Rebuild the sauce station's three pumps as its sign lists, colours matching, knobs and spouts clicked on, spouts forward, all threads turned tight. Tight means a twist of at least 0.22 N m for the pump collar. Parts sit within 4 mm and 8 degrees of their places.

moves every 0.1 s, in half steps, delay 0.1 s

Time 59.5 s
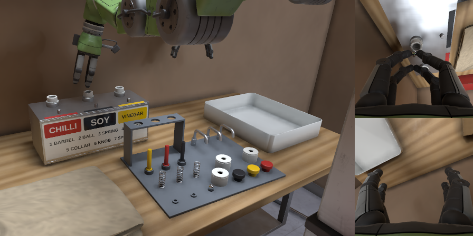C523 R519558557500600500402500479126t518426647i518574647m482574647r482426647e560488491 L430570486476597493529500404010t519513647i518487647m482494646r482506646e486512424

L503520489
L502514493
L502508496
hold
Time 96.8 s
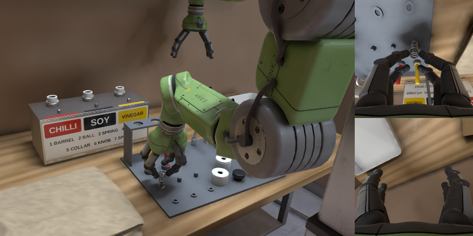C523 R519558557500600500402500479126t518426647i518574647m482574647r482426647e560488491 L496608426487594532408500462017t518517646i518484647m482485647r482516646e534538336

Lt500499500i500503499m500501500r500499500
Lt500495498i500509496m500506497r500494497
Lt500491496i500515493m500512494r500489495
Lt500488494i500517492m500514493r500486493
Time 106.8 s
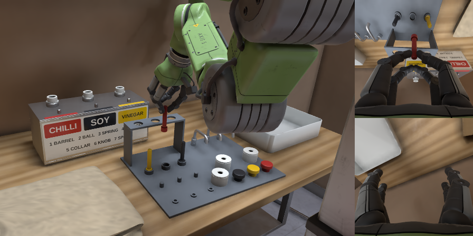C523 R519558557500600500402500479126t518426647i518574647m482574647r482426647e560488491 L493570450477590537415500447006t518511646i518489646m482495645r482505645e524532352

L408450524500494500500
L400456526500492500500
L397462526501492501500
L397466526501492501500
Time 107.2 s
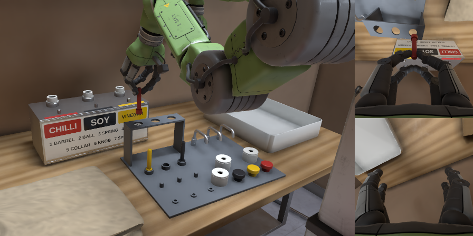C523 R519558557500600500402500479126t518426647i518574647m482574647r482426647e560488491 L474561455476590536418501443006t518511646i518489646m482495645r482505645e522530365

L397468526500492503500
L395470527500492503500
L394474526501492501500
L392480527500492500500
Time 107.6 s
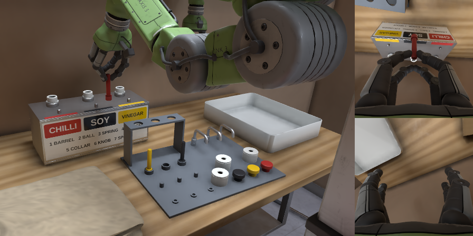C523 R519558557500600500402500479126t518426647i518574647m482574647r482426647e560488491 L452555461474590534421500438006t518511646i518489646m482495645r482505645e512526379

L394482529501490501500
L394486529501490501500
L394492529500492503500
L395500527500494503500
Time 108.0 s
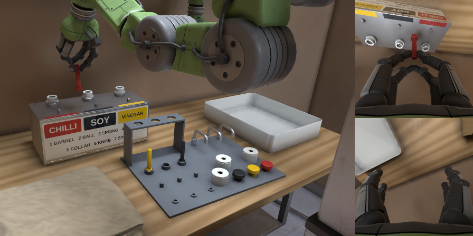C523 R519558557500600500402500479126t518426647i518574647m482574647r482426647e560488491 L432552466472590533425501434006t518511646i518490646m482495645r482505645e498521391

L404510525501494501500
L431522519501494501500
L460530512
L486522505
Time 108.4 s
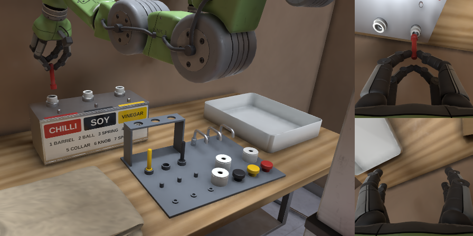C523 R519558557500600500402500479126t518426647i518574647m482574647r482426647e560488491 L411554472471591531428500431006t518511646i518490646m482495645r482505645e485516400

hold
L504500499
hold
hold
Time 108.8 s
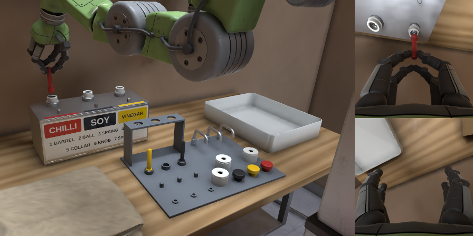C523 R519558557500600500402500479126t518426647i518574647m482574647r482426647e560488491 L410556472470590531428500431006t518511646i518490646m482495645r482505645e484517401

hold
hold
L503500500
hold
hold
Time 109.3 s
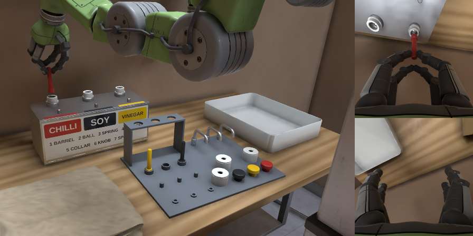C523 R519558557500600500402500479126t518426647i518574647m482574647r482426647e560488491 L410557473470590531428500431006t518511646i518490646m482495645r482505645e484517401

hold
L499490501
L497484506
L497494506499500499500
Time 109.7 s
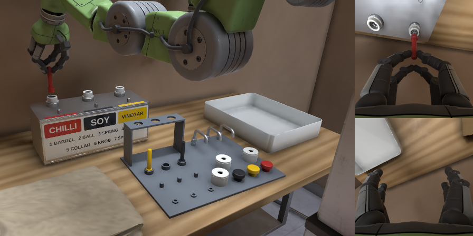C523 R519558557500600500402500479126t518426647i518574647m482574647r482426647e560488491 L410556473470590531428500431006t518511646i518490646m482495645r482505645e483516401

L498508504
L500508503
hold
hold
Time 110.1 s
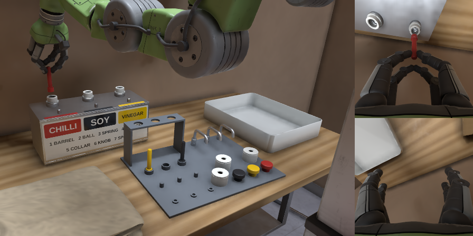C523 R519558557500600500402500479126t518426647i518574647m482574647r482426647e560488491 L409557474471591530428500431006t518511646i518490646m482495645r482505645e482515403

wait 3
L502498496
L502496496
hold
hold
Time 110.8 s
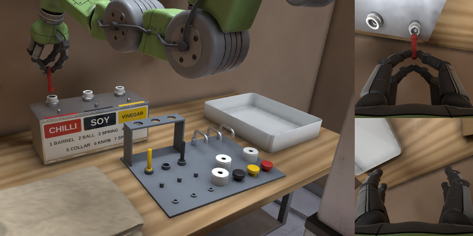C523 R519558557500600500402500479126t518426647i518574647m482574647r482426647e560488491 L409556474471591531428500431006t518511646i518490646m482495645r482505645e482515402

hold
L501508501497500500500
L498518504
L498520504
L500518500
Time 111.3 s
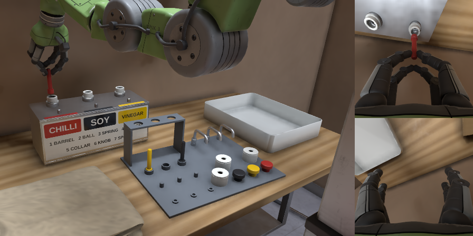C523 R519558557500600500402500479126t518426647i518574647m482574647r482426647e560488491 L408558475471591529428499431006t518511646i518490646m482495645r482505645e482515403

L501516499
L503520497
L504522496499500499500
hold
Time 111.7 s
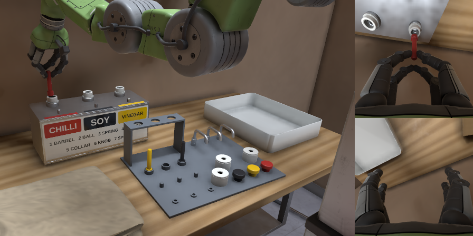C523 R520558557500600500402500479126t518426647i518574647m482574647r482426647e560488491 L408560475470591530428499431005t518511646i518490646m482495645r482505645e482516403

hold
hold
L501520499
L503518497
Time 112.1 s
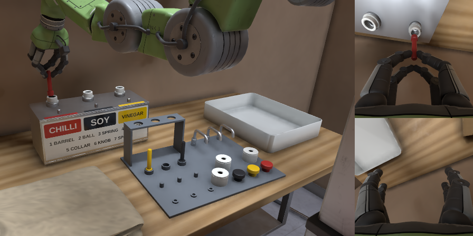C523 R520558557500600500402500479126t518426647i518574647m482574647r482426647e560488491 L408560475471591529428499431005t518511646i518490646m482495645r482505645e481516404

L503510494
L503502494
L502494496
L503486497
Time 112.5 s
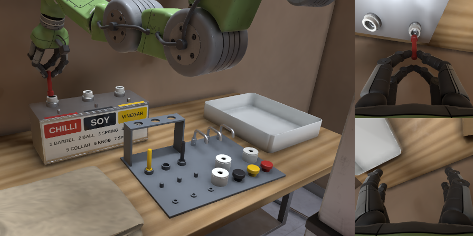C523 R519558557500600500402500479126t518426647i518574647m482574647r482426647e560488491 L408560475471591529428499431006t518511646i518490646m482495645r482505645e481516404

L506484492
L511484488
L511486485
L511488488
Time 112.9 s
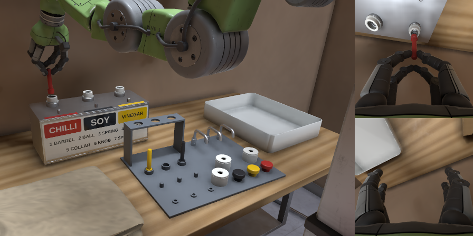C523 R519558557500600500402500479126t518426647i518574647m482574647r482426647e560488491 L409558474471591529428499431006t518511646i518490646m482495645r482505645e482516403

L506494492
hold
hold
hold
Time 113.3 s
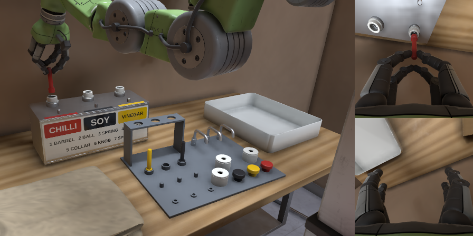C523 R519558557500600500402500479126t518426647i518574647m482574647r482426647e560488491 L410557473471591529428499431006t518511646i518490646m482495645r482505645e483516402

L503510497
L503522497
L503530497
L501528499
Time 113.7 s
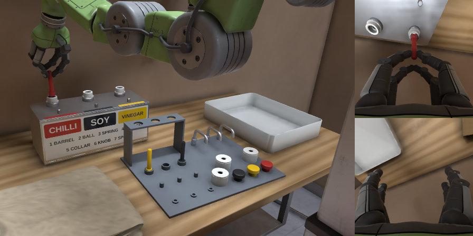C523 R519558557500600500402500479126t518426647i518574647m482574647r482426647e560488491 L410559473471591529428499431006t518511646i518490646m482495645r482505645e483517402

L501518499
L501504499500500503500
hold
hold
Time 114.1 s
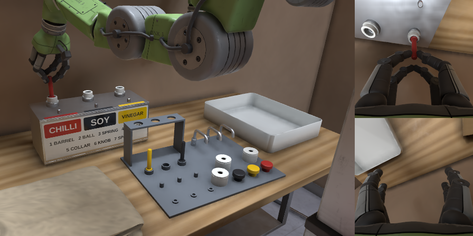C523 R519558557500600500402500479126t518426647i518574647m482574647r482426647e560488491 L410563473471591529428499431006t518511646i518490646m482495645r482505645e484519401

Lt500486494i500519491m500517491r500484491
Lt500495498i500507497m500506497r500494497
Lt500501500i500499500m500499500r500501500
Lt500501500i500499500r500501500
Lt500502500i500499500m500498500r500501500
L503496497t500502500i500498500m500498500r500502500
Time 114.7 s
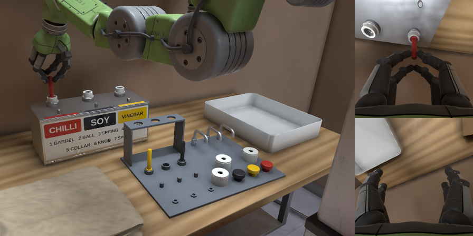C523 R519558557500600500402500479126t518426647i518574647m482574647r482426647e560488491 L410563473470591529428499431009t518513647i518488647m482494646r482507646e484519401

Lt500506500i500495500m500493500r500507500
Lt500507499i500493499m500489500r500511500
Lt500504500i500494500m500490501
Lm500493501r500507501
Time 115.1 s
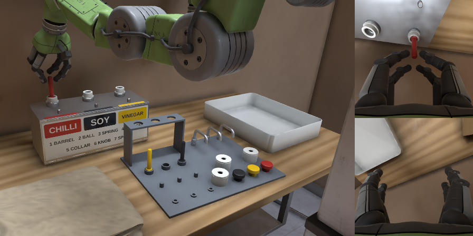C523 R519558557500600500402500479126t518426647i518574647m482574647r482426647e560488491 L410563473470591529428498431021t518520646i518482646m482485646r482515646e484519401

L501488499
L503466497m500498500
L511452498
L529456493501502499500
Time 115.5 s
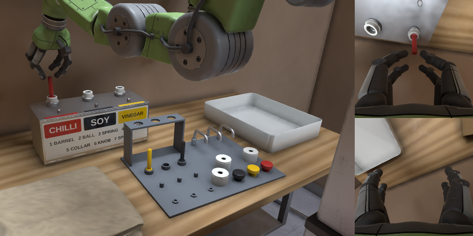C523 R519558557500600500402500479126t518426647i518574647m482574647r482426647e560488491 L410559473470591529428499431024t518520647i518480647m482481647r482519647e484518401

L553470490500504500500
L580482484500508500500
L600492482500510500500
L610502481501510499500
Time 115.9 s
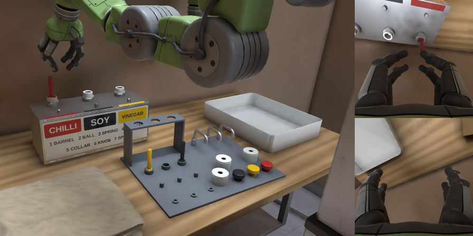C523 R519558557500600500402500479126t518426647i518574647m482574647r482426647e560488491 L422553470471591531425499434024t518520647i518480647m482480647r482520647e490518398

L610510482500510500500
L609516480499510499500
L609522480499510499500
L609526480501512499500
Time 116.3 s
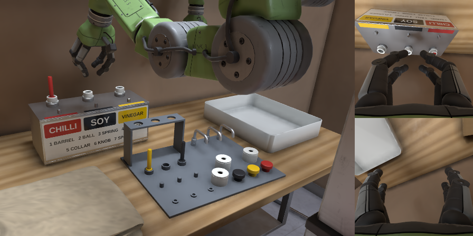C523 R519558557500600500402500479126t518426647i518574647m482574647r482426647e560488491 L445555467473591533421499439024t518520647i518480647m482480647r482520647e504523388

L609528480501512499500
L607530481500512497500
L607534481499512499500
L607538481500512500500
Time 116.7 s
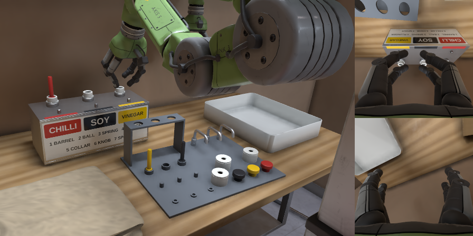C523 R519558557500600500402500479126t518426647i518574647m482574647r482426647e560488491 L467561463476590536416499445024t518520647i518480647m482480647r482520647e515527377

L604542481501512499500
L601546481501512499500
L599550481501512499500
L594556482500512497500
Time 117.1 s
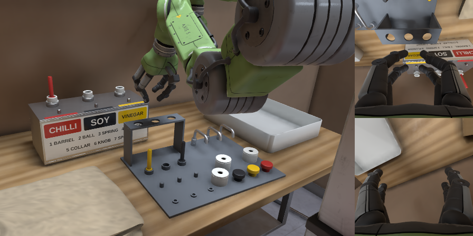C523 R519558557500600500402500479126t518426647i518574647m482574647r482426647e560488491 L489570460479590538412499453024t518520647i518480647m482480647r482520647e522530365

L589562485500510497500
L581570486501510499500
L564574488500510500500
L540568491500508500500
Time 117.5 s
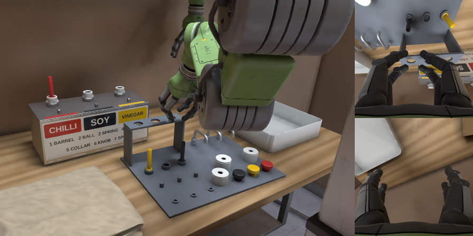C523 R519558557500600500402500479126t518426647i518574647m482574647r482426647e560488491 L506584457482590540409500459024t518520647i518480647m482480647r482520647e522533356

L520548495
L509522498
hold
L500500497
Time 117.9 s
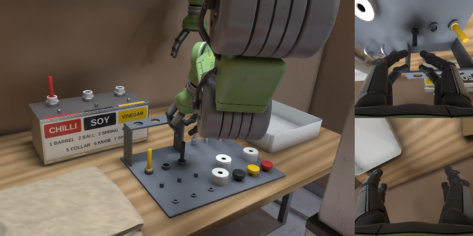C523 R519558557500600500402500479126t518426647i518574647m482574647r482426647e560488491 L510592457483590540408500461024t518520647i518480647m482480647r482520647e522536354

hold
L500506497e501492501
L502524496e500498500
L502538496t500494500i500505500m500505500r500495500
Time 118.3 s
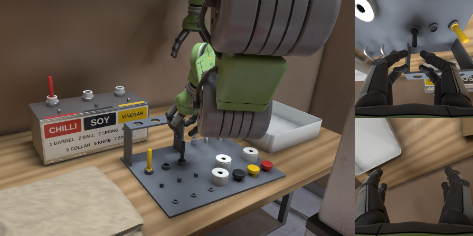C523 R519558557500600500402500479126t518426647i518574647m482574647r482426647e560488491 L510593456483590540408500461024t518520647i518480647m482480647r482520647e522535354

L502542496
L500530497t500494500i500505500m500505500r500495500
Lt500494500i500505500m500505500r500495500
L501502499t500494500i500505500m500505500r500495500
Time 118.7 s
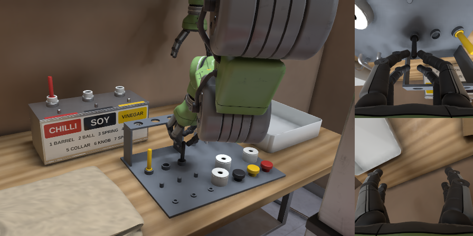C523 R519558557500600500402500479126t518426647i518574647m482574647r482426647e560488491 L510601456483590540408500461013t518513647i518485647m482485647r482515647e522537354

Lt500494500i500506500m500505500r500495500
Lt500500499i500501499m500505500r500494500
Lm500505500r500494500
Lm500505500r500494500
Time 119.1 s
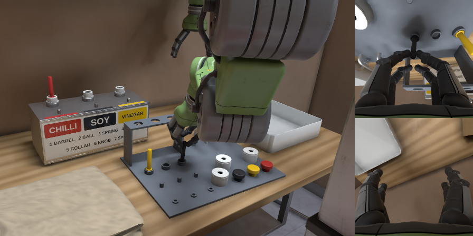C523 R519558557500600500402500479126t518426647i518574647m482574647r482426647e560488491 L510601456483590540408500461009t518511648i518486648m482490647r482510647e522537354

Lt500496498i500505498m500503498r500497498
Lt500489496i500514495m500511494r500489494
Lt500484493i500523490m500520489r500480488
Lt500482492i500526488m500522488r500478487
L500486497
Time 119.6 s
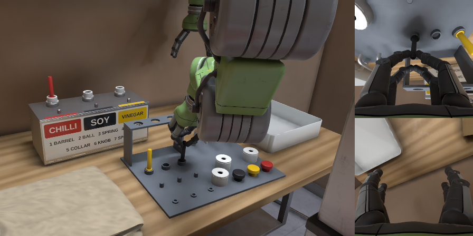C523 R519558557500600500402500479126t518426647i518574647m482574647r482426647e560488491 L510601456483590540408500461006t518510646i518487646m482494645r482505645e522537354

L500456497
L501426499i500525487
L501406499
L501402499
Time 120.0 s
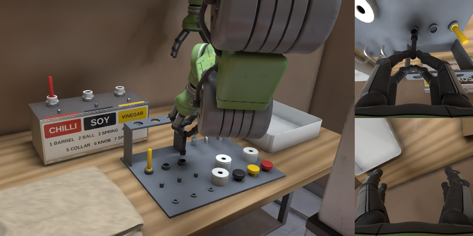C523 R519558557500600500402500479126t518426647i518574647m482574647r482426647e560488491 L510590456483590540408500462006t518509646i518487647m482494645r482505645e522535353

L499410499
L487422504
L468434513500498500500
L448442523500494500500
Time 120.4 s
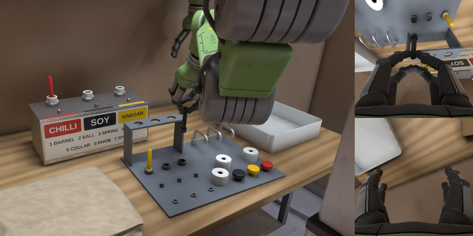C523 R519558557500600500402500479126t518426647i518574647m482574647r482426647e560488491 L509573457483590540408500461006t518509646i518487647m482494645r482505645e522530355

L429448529500492500500
L415452534500492500500
L409456536500492500500
L407460538500492500500
